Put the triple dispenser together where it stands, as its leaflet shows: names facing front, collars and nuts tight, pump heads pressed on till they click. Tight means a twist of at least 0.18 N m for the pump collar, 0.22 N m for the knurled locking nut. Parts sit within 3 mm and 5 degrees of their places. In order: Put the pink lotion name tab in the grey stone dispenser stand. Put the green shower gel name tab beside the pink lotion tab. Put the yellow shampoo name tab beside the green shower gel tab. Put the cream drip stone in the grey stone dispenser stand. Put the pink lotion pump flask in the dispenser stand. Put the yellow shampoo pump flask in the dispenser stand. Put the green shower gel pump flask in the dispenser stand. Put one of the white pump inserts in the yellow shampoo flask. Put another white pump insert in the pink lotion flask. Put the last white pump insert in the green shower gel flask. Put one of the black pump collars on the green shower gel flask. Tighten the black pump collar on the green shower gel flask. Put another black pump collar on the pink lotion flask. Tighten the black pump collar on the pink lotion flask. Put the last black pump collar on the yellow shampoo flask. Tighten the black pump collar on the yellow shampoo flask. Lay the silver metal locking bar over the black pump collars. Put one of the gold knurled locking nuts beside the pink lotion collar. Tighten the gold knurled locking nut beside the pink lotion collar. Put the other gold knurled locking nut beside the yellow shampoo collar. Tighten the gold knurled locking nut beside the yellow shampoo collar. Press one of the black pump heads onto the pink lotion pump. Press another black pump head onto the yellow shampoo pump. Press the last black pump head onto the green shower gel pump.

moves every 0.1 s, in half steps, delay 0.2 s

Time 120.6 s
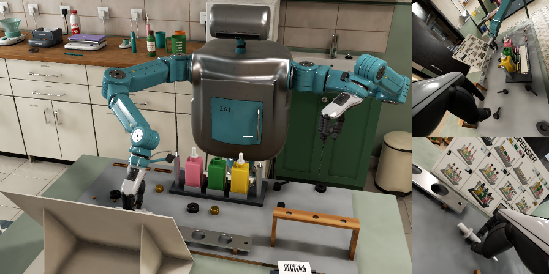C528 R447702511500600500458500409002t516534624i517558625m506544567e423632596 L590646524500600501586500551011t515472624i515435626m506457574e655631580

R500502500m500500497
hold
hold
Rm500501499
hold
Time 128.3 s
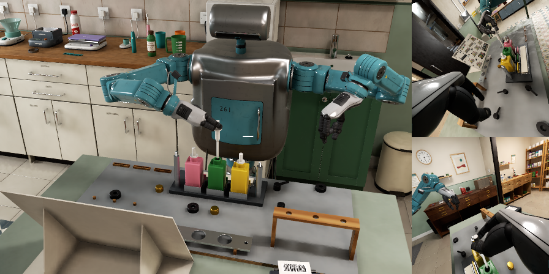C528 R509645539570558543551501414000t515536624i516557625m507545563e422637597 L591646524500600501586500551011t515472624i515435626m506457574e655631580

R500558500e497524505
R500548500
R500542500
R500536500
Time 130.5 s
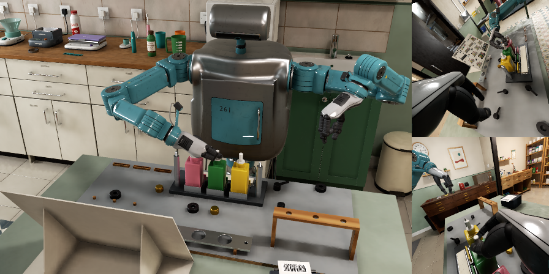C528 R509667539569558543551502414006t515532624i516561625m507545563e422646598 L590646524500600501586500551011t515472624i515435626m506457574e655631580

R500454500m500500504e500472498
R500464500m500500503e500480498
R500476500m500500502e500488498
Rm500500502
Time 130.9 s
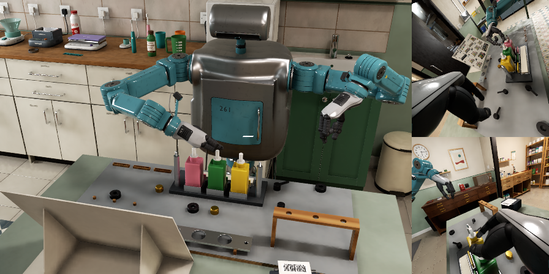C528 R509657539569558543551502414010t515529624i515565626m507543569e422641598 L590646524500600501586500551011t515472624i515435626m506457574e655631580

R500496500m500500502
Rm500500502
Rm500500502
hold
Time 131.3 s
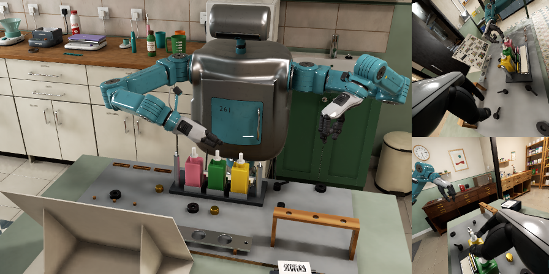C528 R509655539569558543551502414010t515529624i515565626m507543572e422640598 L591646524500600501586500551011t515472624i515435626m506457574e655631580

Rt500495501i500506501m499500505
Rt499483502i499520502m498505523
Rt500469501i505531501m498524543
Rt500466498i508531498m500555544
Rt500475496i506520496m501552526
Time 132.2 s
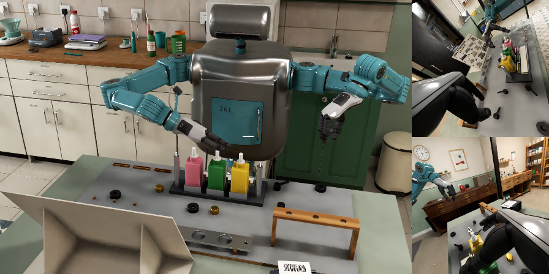C528 R509655539569558543551502414096t515489623i523602625m506602626e422640598 L590646524500600501586500551011t515472624i515435626m506457574e655631580

hold
hold
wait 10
R494500491497496503500t500507502i500495501m500498500
R484500479492490508500t500513502i500490501m500493500
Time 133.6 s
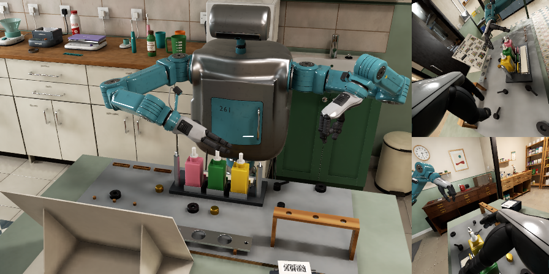C528 R509655539569558543551502414096t515488623i524606624m506606626e422640598 L590646524500600501586500551011t515472624i515435626m506457574e655631580

R472500464486482518500t500516501i500486501m500489500
R461504452480474526500t500512500i500488500m500488500
R456518447471466530500t500509500i500489500m500488500
R458540451463460532500t500510500i500489500m500488500
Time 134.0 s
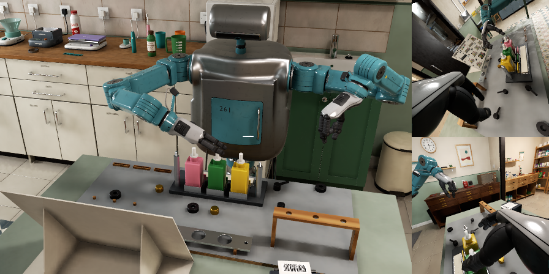C528 R503656532556570544561501421074t515504625i523591626m506595625e428638592 L590646524500600501586500551011t515472624i515435626m506457574e655631580

R467566461457458532500t500506500i500496500m500488500e544494470
R477588473454458530500t500504500i500496500m500495500
R483600482454458528500t500499500i501500500m500500499
R486604485455458526500t501508499i500495499m500497499
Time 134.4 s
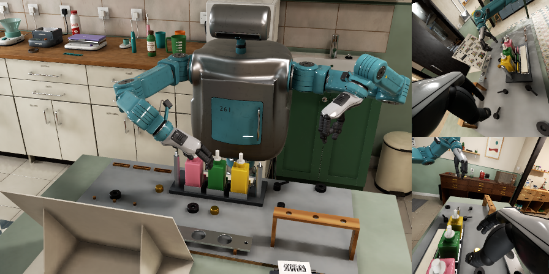C528 R495670523526591532583496444055t515512625i523582626m506582626e437637586 L591646524500600501586500551011t515472624i515435626m506457574e655631580

R489594488458464523500t500501500i500498500m500497500
R490580492464470520500t500506500i500496500m500496500e493526506
R492556494475478515500t500498500i500501500m500500501e495514505
R495534497485486508500
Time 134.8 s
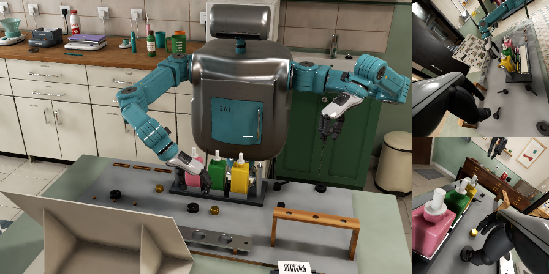C528 R491690519504600507595498469049t515515625i524578625m506579625e438645586 L590646524500600501586500551011t515472624i515435626m506457574e655631580

R500516498493494504500m500501500
hold
hold
hold
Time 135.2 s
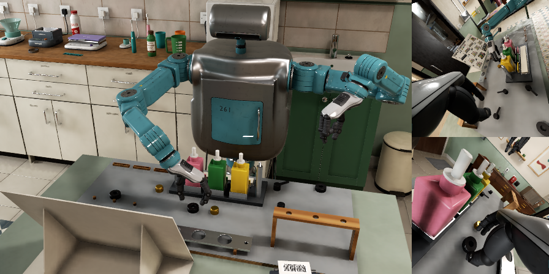C528 R491695518500600500597500475051t515514624i524580625m506580625e437646586 L591646524500600501586500551011t515472624i515435626m506457574e655631580

hold
R500506500
R500514500
R502526500502500500500
R502532500
R502528500
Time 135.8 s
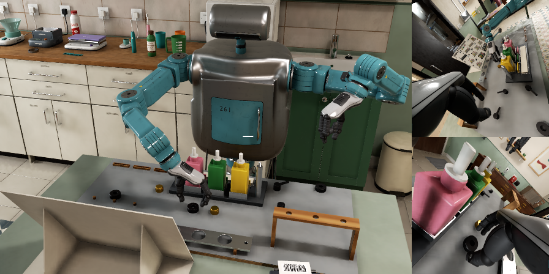C528 R491698518500600500597500475051t515514624i524580625m506580625e438648586 L590646524500600501586500551011t515472624i515435626m506457574e655631580

R500518500
R500510500
hold
hold
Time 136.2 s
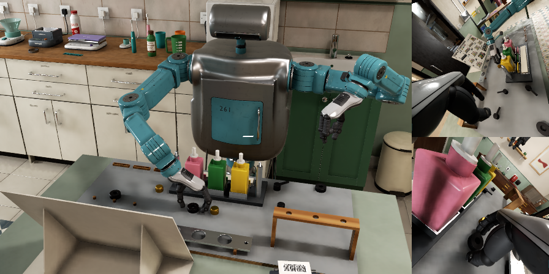C528 R491702518500600500597500475051t515514624i524580625m506580625e439650586 L590646524500600501586500551011t515472624i515435626m506457574e655631580

hold
R500500500t500506500i500495500m500495500
Rt500512500i500489500m500489500
R500502500t500512500i500488500m500488500
Rt500501500i500499500m500499500
Rt500505499i500498500m500498499
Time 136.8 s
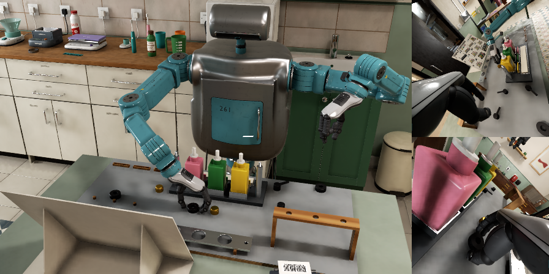C528 R491703518500600500597500475036t515522624i524572625m506572625e439650586 L590646524500600501586500551011t515472624i515435626m506457574e655631580

Rt501512497i499496499m500496498
Rt501516496i499492498m500493498
R500500500t501513497i499492498m500493498
R500494500t501513497i499491498
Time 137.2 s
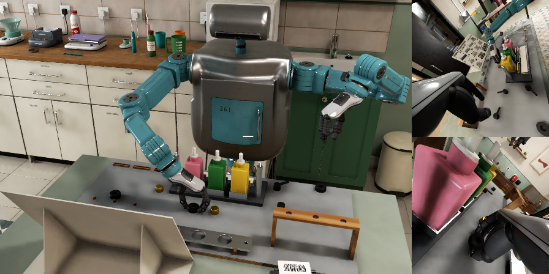C528 R491703518500600500597500475030t515526624i524571625m506570625e439650586 L590646524500600501586500551011t515472624i515435626m506457574e655631580

R500484500500498500500m500493498
R502466501500494500500i499492498
R505446505500488500500
R511422510500478500500
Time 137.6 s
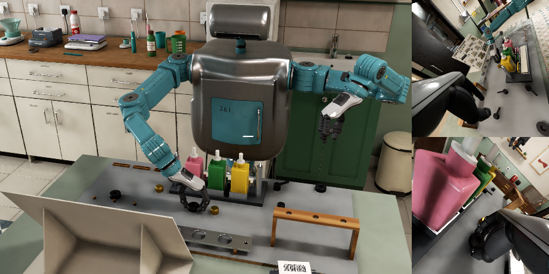C528 R491700518500600500597500476029t515526624i524569625m506569625e439649586 L590646524500600501586500551011t515472624i515435626m506457574e655631580

R514404513500470500500e517448485
R517394516500464500500e526440481
R517390518502460500500e536440480
R522394521502458500500e545442480
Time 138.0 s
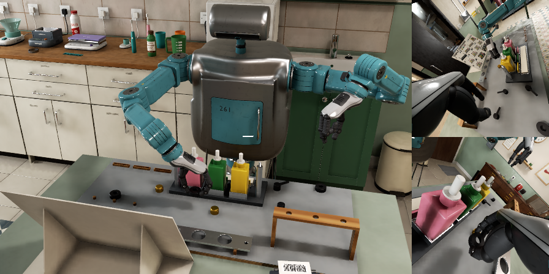C528 R493683521500600500600500494029t515526624i524569625m506569625e442639583 L590646524500600501586500551011t515472624i515435626m506457574e655631580

R525402527500460500500
R535424539500460500500
R543454549502460501500
R548486552502464501500
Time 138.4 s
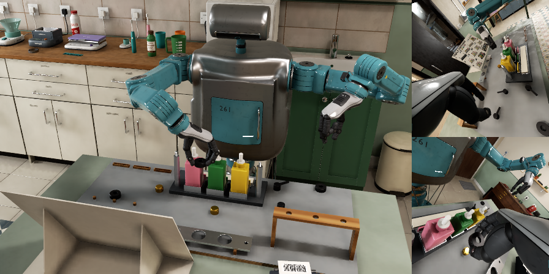C528 R498661526501600500597500524029t515526624i524569625m506569625e450628580 L591646524500600501586500551011t515472624i515435626m506457574e655631580

R546508550500470500500
R535514539502480500500
R521512524502488500500
R511508512
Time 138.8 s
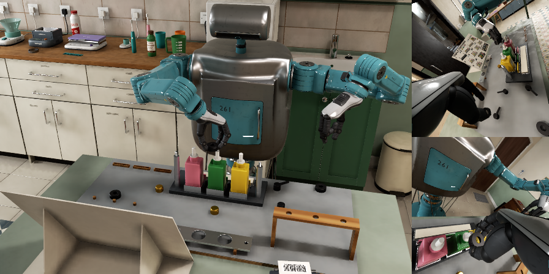C528 R508658537500600500588500548029t515526624i524569625m506569625e452629579 L591646524500600501586500551011t515472624i515435626m506457574e655631580

hold
hold
hold
hold
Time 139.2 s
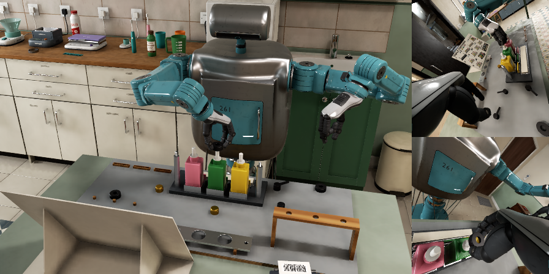C528 R510660539500600501586500551029t515526624i524569625m506569625e452630579 L590646524500600501586500551011t515472624i515435626m506457574e655631580

R500508500498500500500
R500516502e492500502
R499522502496500501500
R499522502
R500520500498500500500
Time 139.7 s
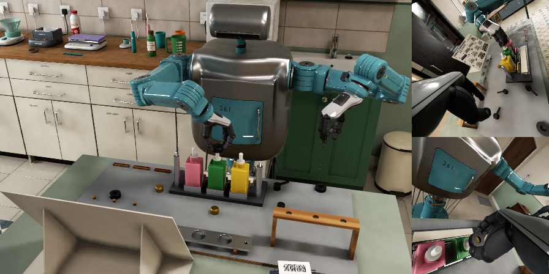C528 R510662539499600499586501551029t515526624i524569625m506569625e451630580 L590646524500600501586500551011t515472624i515435626m506457574e655631580

R500514500
hold
R500502500
hold
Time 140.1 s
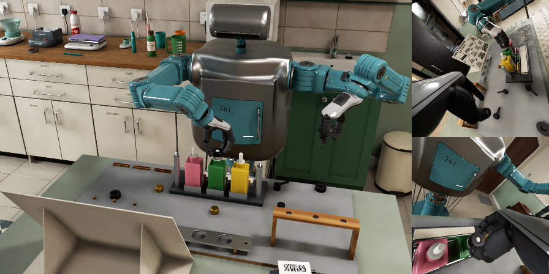C528 R510666539499600498586502551029t515526624i524569625m506569625e450632580 L591646524500600501586500551011t515472624i515435626m506457574e655631580

hold
R500510500
R500518500
R500522500
R500520500500504500500
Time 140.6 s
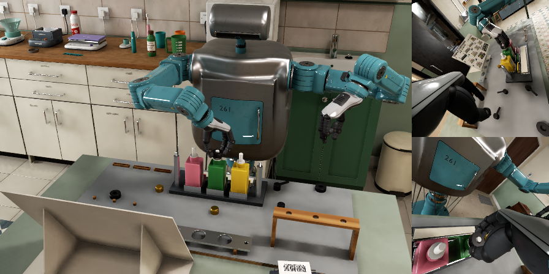C528 R510668539499600498586502551029t515526624i524569625m506569625e450633580 L591646524500600501586500551011t515472624i515435626m506457574e655631580

R500514500500528500500
R498506500500558502500
R498504500500588502500e426494535
R498504500500606502500
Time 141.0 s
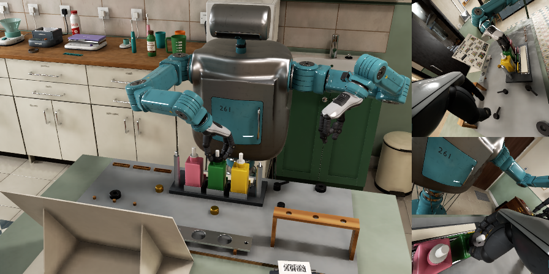C528 R510670539498600499595502532028t515525624i524569625m506569624e444635582 L591646524500600501586500551011t515472624i515435626m506457574e655631580

R499504502500608500500
R499504502500602498500
R499504502500598500500
R500504502500598500500
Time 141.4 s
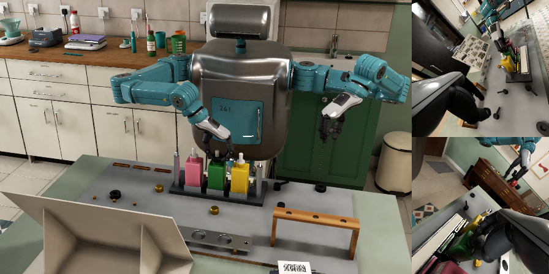C528 R510670540497600500590503457028t515526624i524569625m506569624e431630590 L591646524500600501586500551011t515472624i515435626m506457574e655631580

R500504502500600500500
R500504502500604502500
R500504500500610502500
R500504500500616502500
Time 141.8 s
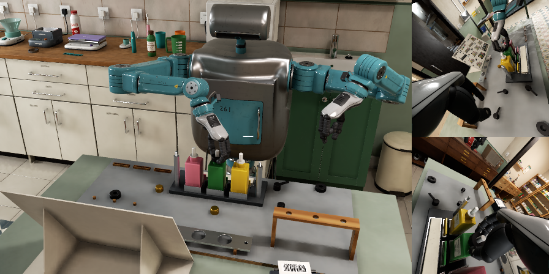C528 R510670540498600502538503407028t515526624i524569625m506569624e433623589 L590646524500600501586500551011t515472624i515435626m506457574e655631580

R500502500500618502500
R500502500500618502500e596480463
R500502502500618502500e609446476
R500502502501618504500e613428492 Le500500500
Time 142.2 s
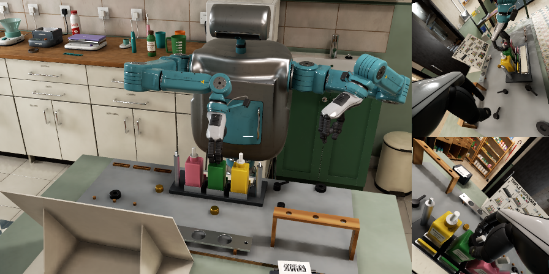C528 R510670540501600503455504411029t515525624i524569625m506569624e450619581 L590646524500600501586500551011t515472624i515435626m506457574e655631580

R500500500499618504500
R500500500499618502500
R500502498500618500500e575526487
R500502500500616502500e576508497
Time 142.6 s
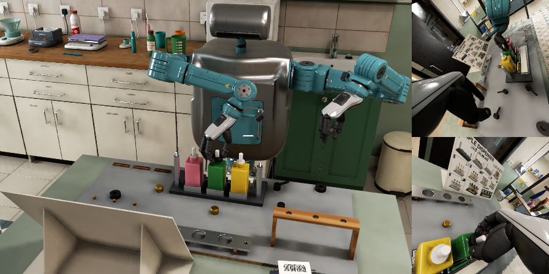C528 R510670540502600502403503478029t515525624i524569625m506569624e471612579 L591646524500600501586500551011t515472624i515435626m506457574e655631580

R500500500500610502500e571494504
R500498498500588500500e555496505
R500500498500564500500e541492508
R500500500498542500500e535486509 Le500498500
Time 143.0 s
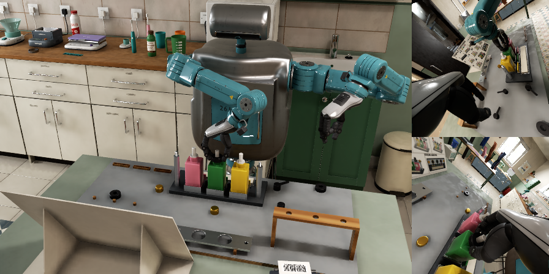C528 R510671539503600501415502553029t515525624i524569625m506569624e485613579 L591646524500600501586500551011t515472624i515435626m506457574e655631580

R502498500498520500500i499494499
L500500500498500500500
hold
hold
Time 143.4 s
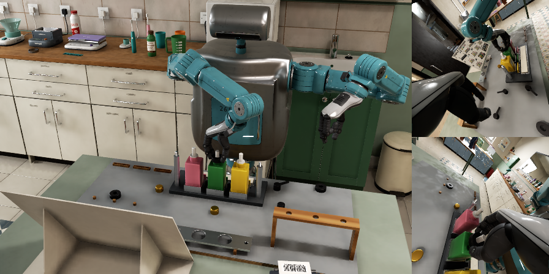C528 R510671539502600500428502569029t515526624i524569625m506569625e489612580 L590646524500600500586500551011t515472624i515435626m506457574e655631580

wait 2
Rt501507498i499497499m500497499
R500500500500502498500t499500500i500499500m500499500
Rt500499500i500501500m500501500
R500500500500496500500t500499500i500502500m500502500
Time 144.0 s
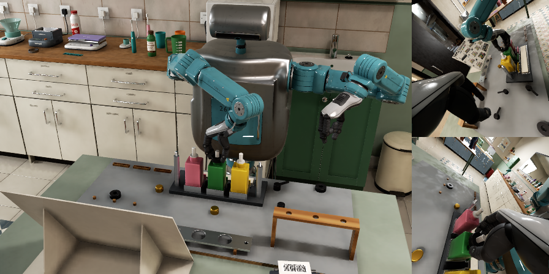C528 R510671539502600500427502569030t515525624i524570625m506569625e489612580 L590646524500600500586500551011t515472624i515435626m506457574e655631581

R500500500500474500500t500499500i500503500m500503500
R500500500500446500500t500498500i500503500m500503500e479486499
R498502500500418500500t500496500i500504500m500504500e451494494
R498502500502400500500t500496500i500502500e432506491
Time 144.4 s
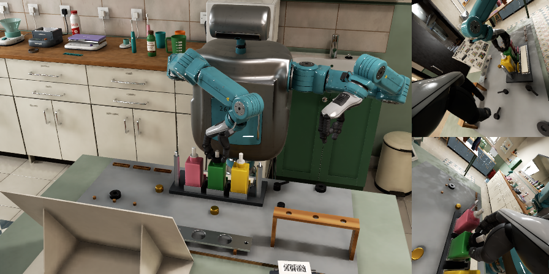C528 R510671539503600500419502559034t514523624i524572625m506572625e487610580 L590646524500600500586500551011t515472624i515435626m506457574e655631581

R500502500500394500500i500501500e423518491 Le500502500
R502498500498392499500t501498500e423510497 Le500502500
R500498500500392498500e426482511
R498500500500392500500
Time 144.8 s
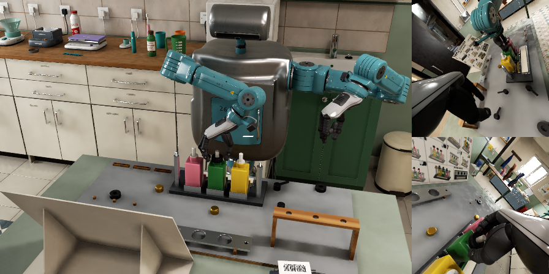C528 R510671540502600502401503489041t514519624i524575625m506575625e471612579 L590646524500600500586500551011t515472624i515435626m506457574e655631581

R500502502500392500500
R500502502502392500500
R500500500501392498500
R498500500500392498500i500501500
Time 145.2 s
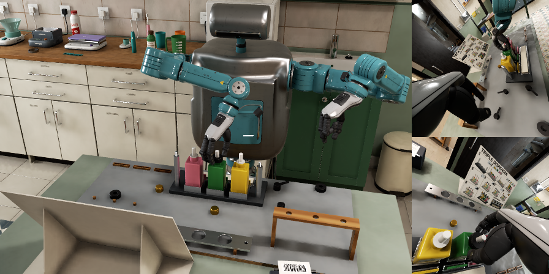C528 R510671540500600503440502420042t515519624i524575625m506575625e454608583 L590646524500600500586500551011t515472624i515435626m506457574e655631581

R499502502500392498500
R500502500501392498500e422528534
R500502500501398498500
R498500499501404498500
